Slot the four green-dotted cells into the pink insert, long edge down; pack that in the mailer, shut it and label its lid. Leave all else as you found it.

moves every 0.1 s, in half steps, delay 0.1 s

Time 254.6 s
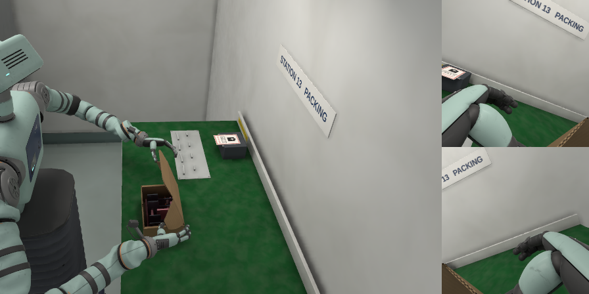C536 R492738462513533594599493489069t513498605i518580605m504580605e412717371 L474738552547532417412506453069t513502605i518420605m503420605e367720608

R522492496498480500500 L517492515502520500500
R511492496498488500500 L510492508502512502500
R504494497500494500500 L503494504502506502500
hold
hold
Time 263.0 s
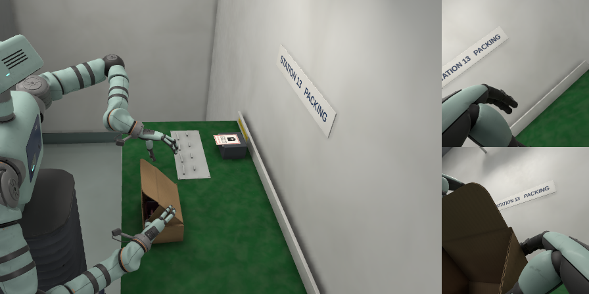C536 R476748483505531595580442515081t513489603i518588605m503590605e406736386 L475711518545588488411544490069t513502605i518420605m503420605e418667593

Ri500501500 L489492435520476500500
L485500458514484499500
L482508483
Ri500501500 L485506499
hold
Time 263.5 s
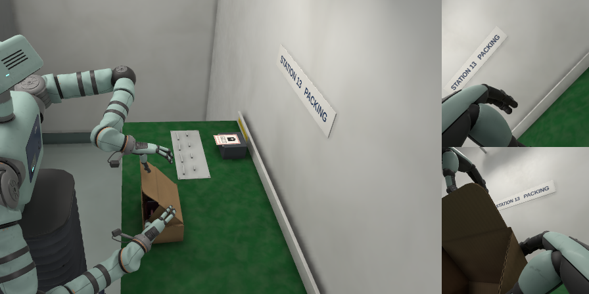C536 R476748483504531595580442515081t513489603i518588604m503590605e406736386 L472711504546588509413547482069t513502605i518420605m503420605e430666569

hold
L498498500
Lt500498500i500503500m501503500
R498498500498500500500 Lt500496500i500504500
R500498502498500502500 L496498501m500503500
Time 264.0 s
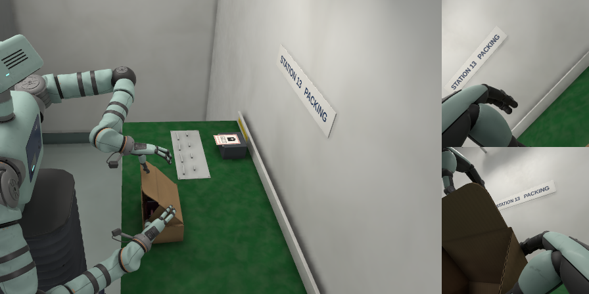C536 R476748483504531595580442515081t513489603i518589604m503590605e406736386 L472711504546589509413547482069t513502605i518420605m503420605e431666569

R502500502i500501500 L490504500t500498500m500501500
R502500502498500502500 L483512497502500500500t500492501i500506501m500504500
R502498502 L477518497t499500500i500501500m500501500
R502498502498498502500 L473524497t500495500i500504500m500502500
L475526497t500503499i500497499m500499500
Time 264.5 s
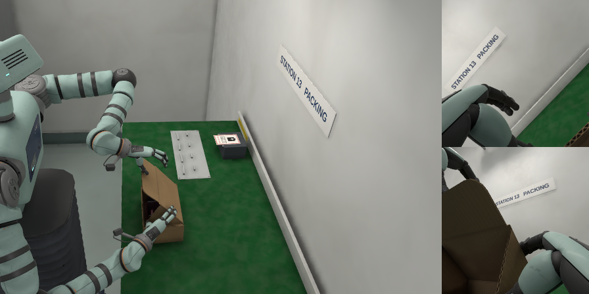C536 R477749483504533594581444516081t513489603i518589604m503590605e408735386 L469714504546588510413547483057t513495605i518427606m504425605e431667568

R498498502500500502500 L477528497500500502500
L484532499499500506500t500506499i500497500
L490534500498500511500t500506499
Rt502503501 L492530502498500511500t499506499
Rt503504501 L493524504497500507500t499506499
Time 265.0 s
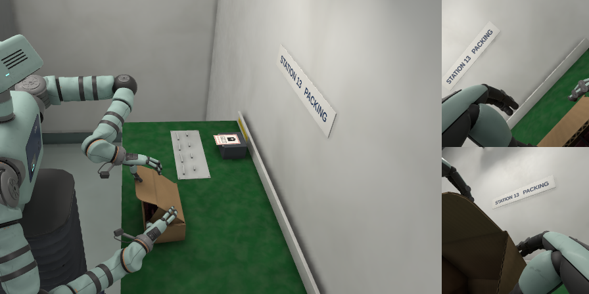C536 R477749483503533594582445517081t511487602i518590604m503590605e408735386 L464723502542590509411543482059t514495604i518424605m504424605e432673566

Rt501502501 L495512503499500504500
Rt500499500 Lt499503500
hold
hold
Lt499501500
hold
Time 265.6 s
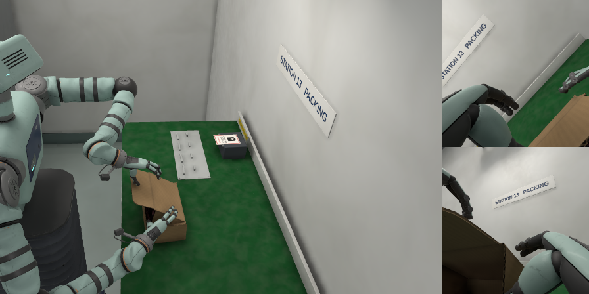C536 R477749483503533594582445517081t513489603i518590604m503590605e409735386 L463726503538592508410539482063t512500604i518424605m504424605e432675566

Lt499500500
L496498503
hold
Lt500499501
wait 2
R496492491t500505501i500492501m500495500 Lt500495500i500505500m500506500
R496488478 Lt500491499i500511500m500511500
R498486468t500504501i500492501m500495500 Li500512500m500512500
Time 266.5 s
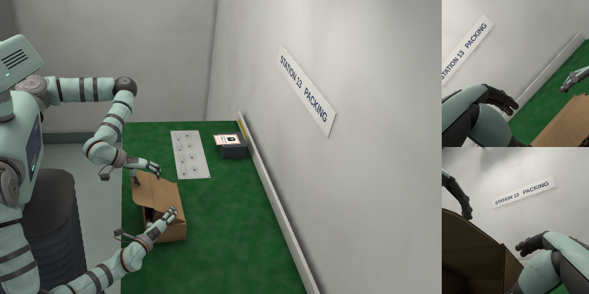C536 R477748482503533594582445517081t513490603i518588605m503589605e408734385 L463726503538592508410539482060t512498605i518425605m504425605e432675566

R497484464t500506500m500495500 Lt500491500i500510500m500507500
R497486476t500504501m500499500 Lt500496500i500505500m500505500e495550515
Rt500510502i500495501m500498501 Lt500497500i500503500m500503500e484604524
Rt500502500i500499500m500499500 Lt500497500e475626519
Rt500508500i500496500m500496500 Lt500499500i500502500e467628507
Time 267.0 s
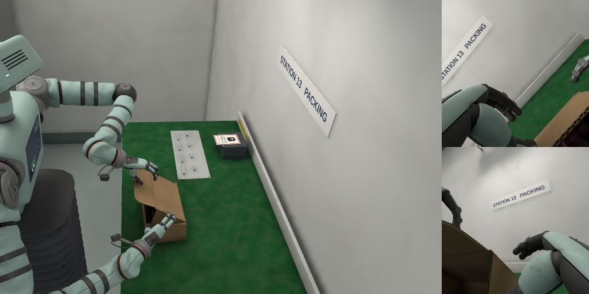C536 R477746475503533594582445517071t513498605i518580606m504583605e407731380 L463726502538592508410539482036t512486605i518438605m504437605e431685569

Rt500513500i500493500m500494500 Lt501493499i500506499m500503499e460624494
Rt500497500i500502500m500499500 L496496501500500498500t501487498i500509498m500505499e454616483
Rt500494499 Lt500499500i500499500m499500500e450604475
Rm500502500 Lm500498501e451592467
Lt499507501e450580463
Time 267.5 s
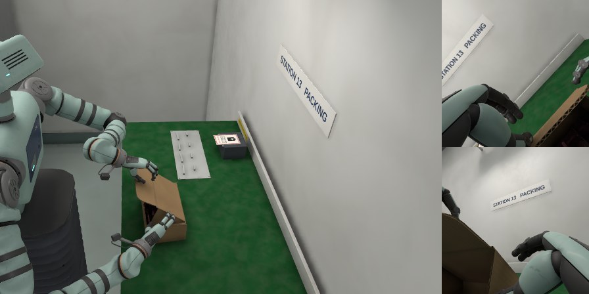C536 R477746475503533594582445517063t513503605i518578606m504580605e407731380 L463726503538592508409538482021t513477603i518445604m503441605e420718566

L498500502t499506501m500499500e451570459
Rt500499500 Lt500505501e450562457
Lt500505501e450556453
Le449548449
R499494494500500502500 L498494502e461536457
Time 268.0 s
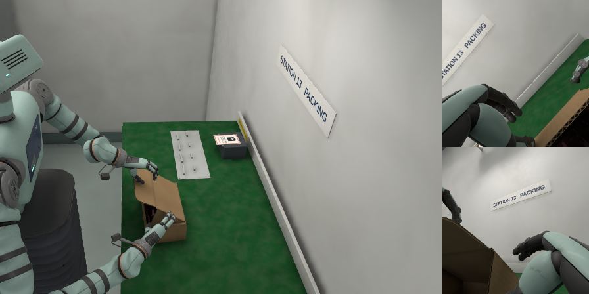C536 R477746475503533594582445517069t513499604i518580606m504580605e407731380 L463726503538592508410539482032t513483605i518439605m503439605e406736554

R505486476500502508500 L499486504501498494500
R514480467497502517500 L501476506502496489500t500500499
R523478471497502525500 L503468505502496487500t500498499
R526480478498502531500 L499462506503498485500
R527480480498502533500 L490456502504498479500t500498500e517486513
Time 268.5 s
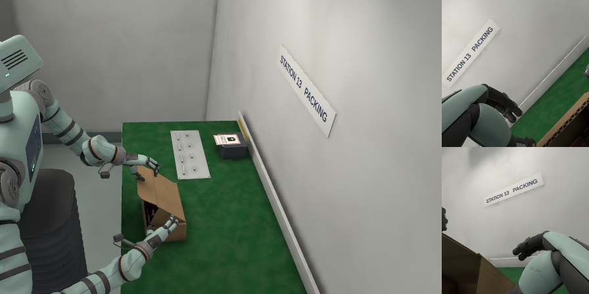C536 R480743469500534594588456516069t513498604i518580606m504580605e410723374 L464722504543590510412544481033t513485605i518439605m503439605e402740548

R529480482497502533500 L479454498505498474500
R529480482496502531500 L469458496506500470500
R527480482496504531500 L460470494506500468500
R525482485498504529500 L451490491506500468500
R520484488498502523500 L451504491507500474500
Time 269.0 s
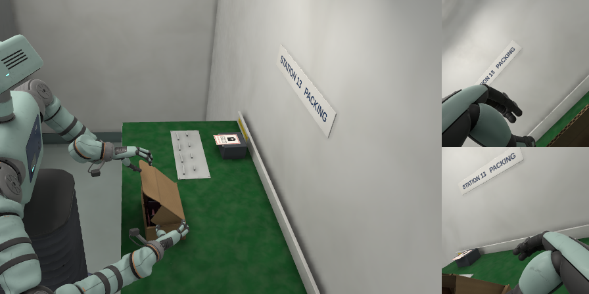C536 R488738464491535593598486514069t513498604i518580606m504580605e421705370 L459711503564576514427566483032t513483604i518439605m503439605e405738552

R513488491497500517500 L462508493505500483500
R507492494498500509500 L477504497502500489500
L490500500
R498496500 L496498501
hold
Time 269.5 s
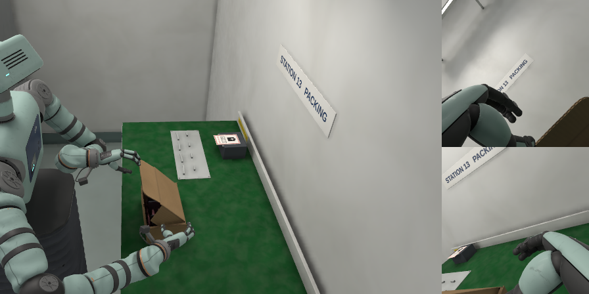C536 R492737461488534593599500513069t513498604i518580606m504580605e426695370 L451712501575564517438577485031t513483605i518439605m503439605e402739555

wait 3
R496496503
hold
hold
L504508501t500498500i500502500m500502500
L513520504502498500500t500495500i500505500m500505500
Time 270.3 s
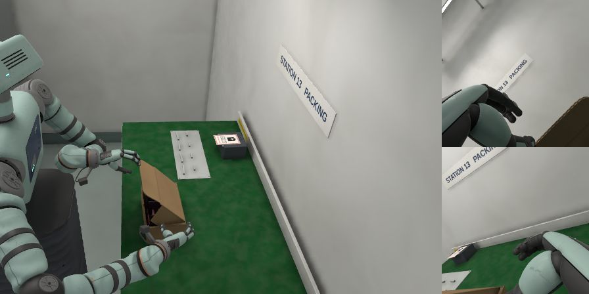C536 R492736461488534593599499514069t513498604i518580606m504580605e426695370 L451712501575564517437577485031t513483605i518439605m503439605e402739555

L519530504
L523536503500498500500t500495500i500505500m500505500
L519530504t500496500i500505500m500505500
L515522503500498500500t500496500i500505500m500505500
L507510503t500496500i500505500m500505500
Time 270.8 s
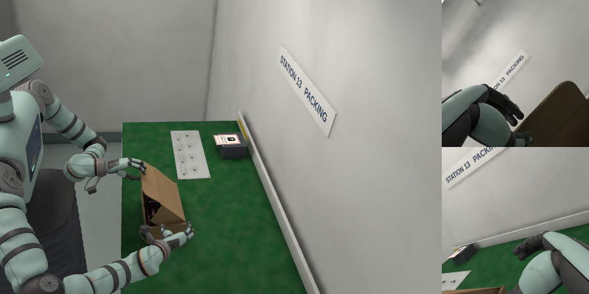C536 R492736461488534593599499514069t513498604i518580606m504580605e426695370 L457721502574564519438577485018t513477605i518446605m503446605e402739559

Lt500496500i500505500m500505500
Lt500496500i500505500m500505500
Lt499495500i500505500m500505500
Lt499495500i500506500m500505500
Lt500495500i500506500m500501500
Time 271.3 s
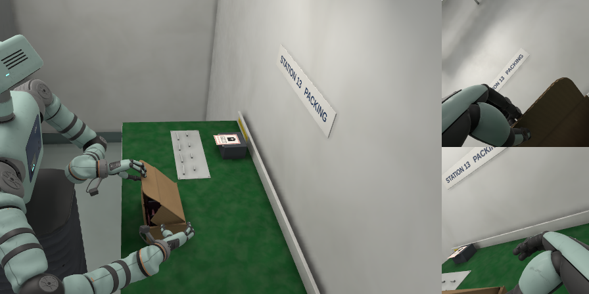C536 R492736461488534593599499514069t513498604i518580606m504580605e426695370 L458722502574564519438577485006t513471605i518452606m503452606e402739559

Lt500495500i500501500m500499500
Lt500495500i500500499
Lt501494498i500507498m500503499
L500498502t502485493i499513494m501507497
L507492503498500502500t503476488i498519491m501510496
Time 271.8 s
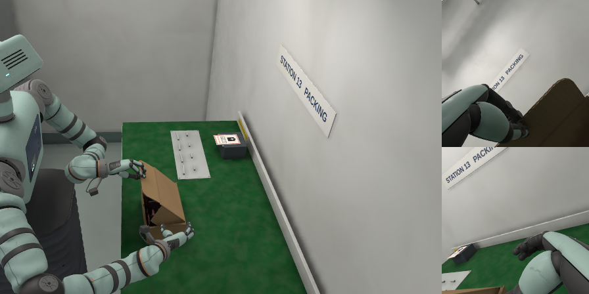C536 R492736461488534593599499514069t513498604i518580606m504580605e426695370 L458722502574564519438577485000t513467605i518456606m503454605e402739559

R498496502 L515482505497500507500t503474486i498519490m501509496e514490497
L526474507496500511500e522486496
L533470510496500513500
L537468511497500515500t504475488
L541470512497500515500
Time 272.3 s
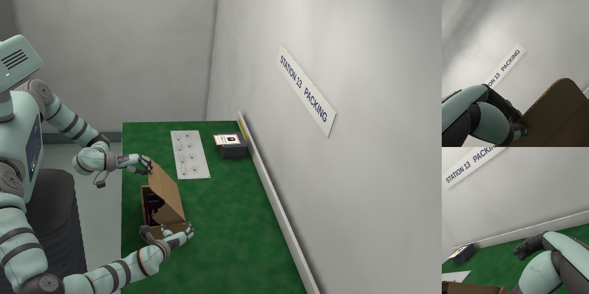C536 R492736461488534593599499514069t513498604i518580606m504580605e426695370 L465717503568571518431570482000t512466604i517457606m504456605e405736557

L542474514496500513500
L542476514495500513500e525476495
L544478514495500513500
L546480513496500513500
L546484513496500513500
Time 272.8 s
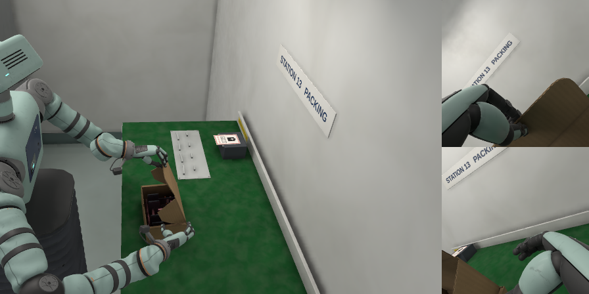C536 R492736461488534593599499513069t513498604i518580606m504580605e426695370 L477711506557581515422559480000t512466604i517457606m504456605e412731554

L544486514496500513500
L535488511498500511500
L524490509499500506500e518480507
L511494506
hold
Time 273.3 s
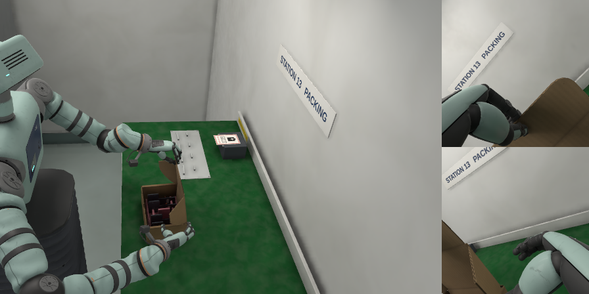C536 R492736461488534593599499513069t513498604i518580606m504580605e426695370 L486708509548587513416550479000t513466604i517456606m504455605e417725553

hold
hold
L494498501501502494500
L492500500502502489500
L485500499504500481500t504476488m500509495
L481502498505500473500
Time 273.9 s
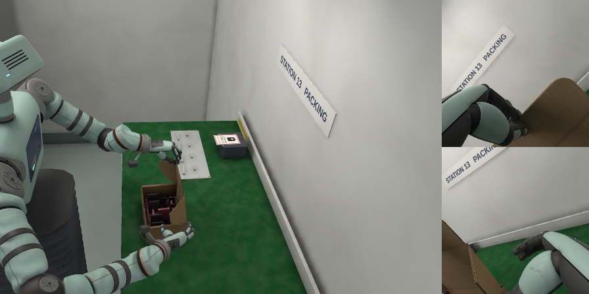C536 R492736461488534593599499514069t513498604i518580606m504580605e426695370 L486708509552584513418554480000t513466604i517456606m504455605e417725555

L477506497506500468500
L475508497507502466500
L473510495508502468500e488500533
L473512495506500470500e491500524
L474514495507500472500
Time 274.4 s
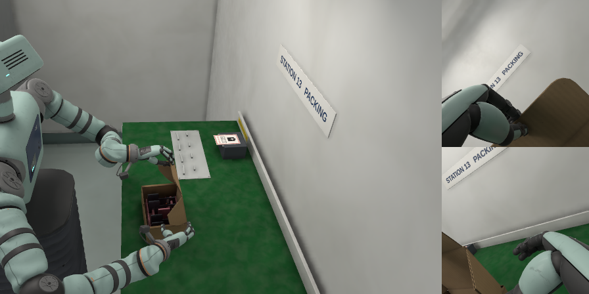C536 R492736461488534593599499514069t513498604i518580606m504580605e426695370 L480710507574565518437576484000t513466604i517456606m505455605e413727563

L477518497507500474500m499510494
L481520498505500476500
L483522497506500480500
L487520498505500485500
L494516501504500489500
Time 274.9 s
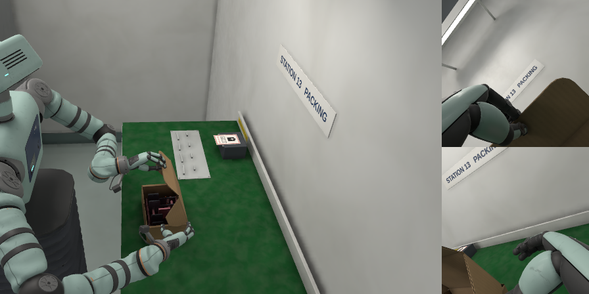C536 R491736461488534593599499514069t513498604i518580606m504580605e426695370 L474713506587545521456589489000t512465604i517455606m504455605e410729566

L498510502501500494500
hold
Lt504478489i498521490
hold
L503504504
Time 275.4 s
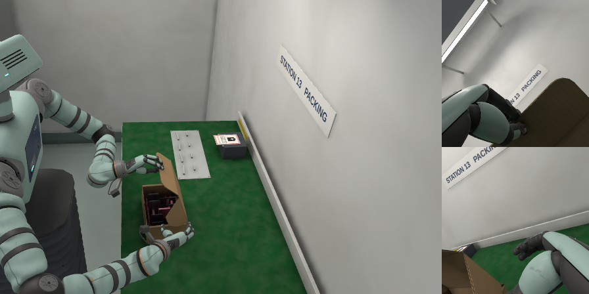C536 R492736461488534593599499514069t513498604i518580606m504580605e426695370 L473715505589540521461592490000t512465603i517455606m503455605e409730567

L500508502502500498500
L496514501503500493500
L498524500502500489500
L502532502504500487500e496502501
L505536503504498487500e498502500
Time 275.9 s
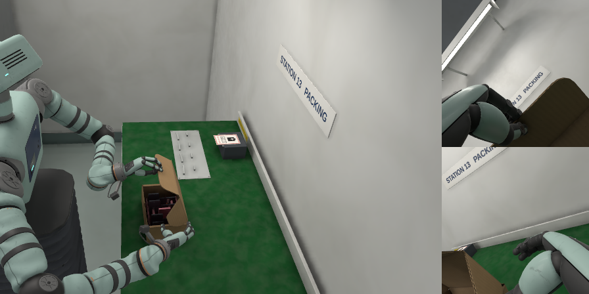C536 R491736461488534593599499514069t513498604i518580606m504580605e426695370 L472718505591535521466594491000t513465604i519456606m503455605e408731567

L509536502504498487500
L513532504504500489500
L515530505502500491500t504476488i497519490
L513526505503500493500
L511520504501500496500
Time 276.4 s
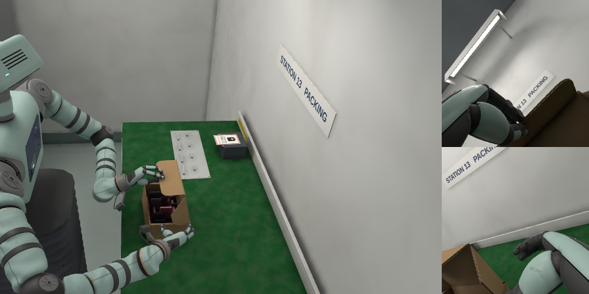C536 R492736461488534593599499514069t513498604i518580606m504580605e426695370 L474726506595523523478597494000t513467604i519457606m504456604e407732567

L507512503500500498500i498517491m500508496
hold
L503504504
hold
hold
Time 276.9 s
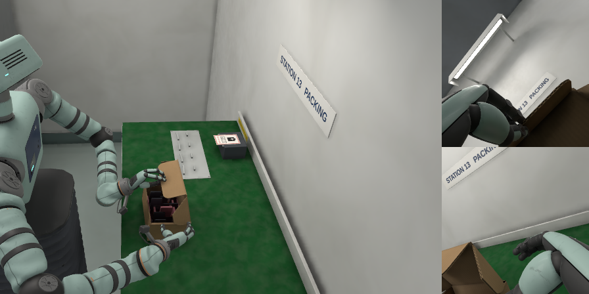C536 R492736461488534593599499513069t513498604i518580606m504580605e426695370 L476728506596519522481598495000t512467604i518457605m502455604e407732566

L496496501t504480491i499514494m502507497
L492490500497500507500t501493498i500505498m501502499
L490486500496500511500t500501500i501500500m500499500
L490482500496498513500t500502500i502499500m499498500
L489480498496498513500t500502500i500498500m499497500
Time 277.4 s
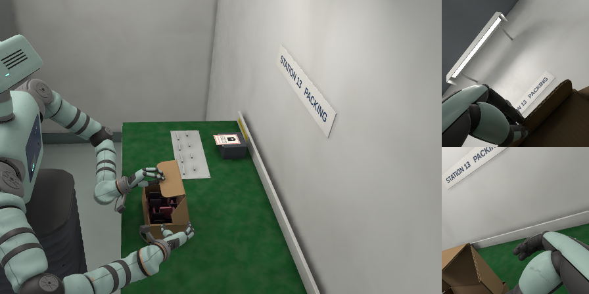C536 R492736461488534593599499514069t513498604i518580606m504580605e426695370 L474727506595523522478597494000t512468605i517456606m502455604e407732567

L489480498498498513500t500502500i500498500m499497500
L488480500498498511500t500505500i500491500m500494500
L485478499496500511500t501510500i500486499m501489501e504496499
L479474498496500511500t501512500i500483499m501487501
L471472496496500513500i500489499m501490501
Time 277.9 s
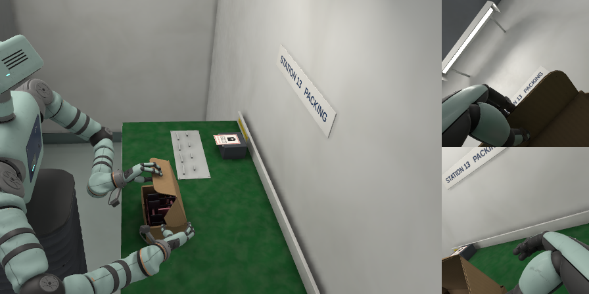C536 R492736461488534593599499514069t513498604i518580606m504580605e426695370 L471722505591534522467594492013t512474605i518448606m502448605e407732567

L458472492496500513500i500496500m501495500
L451472490496498513500
L458478492498498511500
L471484496499500506500i500501500e498508488
L485490499e503500495
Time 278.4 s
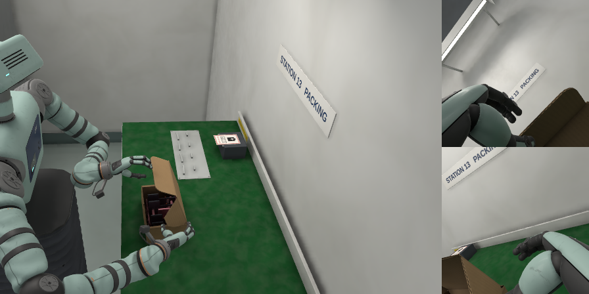C536 R492736461488534593599499514069t513498604i518580606m504580605e426695370 L461716502586546521456589489032t513483605i518438605m503439605e404736562

hold
hold
L496498501
L496498501
hold
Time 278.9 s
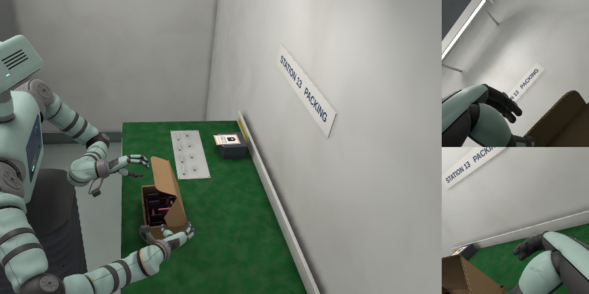C536 R492736461488534593599499514069t513498604i518580606m504580605e426695370 L459715502586547521455589489032t513483605i518438605m503439605e404736562

R496498503 L497498507498500500500t500505500i500495500m500494500
R496498503500500498500 L496498513494504501500t500511500i500489500m500489500
R496498503 L495500524489508504500t500516500i500484500m500484500
R497498505501500496500 L491502538483510506500t500515500i500486500m500486500
R497498505501500496500 L490502551477514507500i500491500e475488570
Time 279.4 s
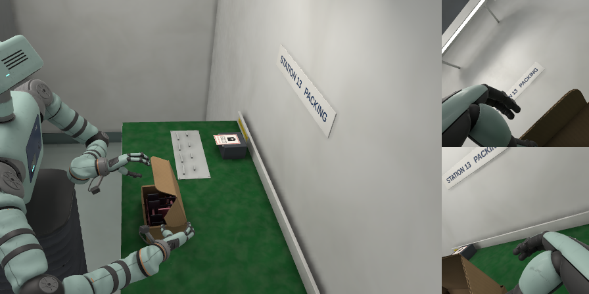C536 R492737461488534593599499514069t513498604i518580606m504580605e426695370 L459716504586549516453587486050t513492605i518429605m503429605e402736565

R495498505501500496500 L491502559473518509500e470478586
R495500505501498494500 L490504561471518510500e461472591
R495500505502498491500 L490504561471518510500e455464593
R495500505502500489500 L491506559473518509500e454452593
R495502507502500489500 L493508556473518509500e451442590
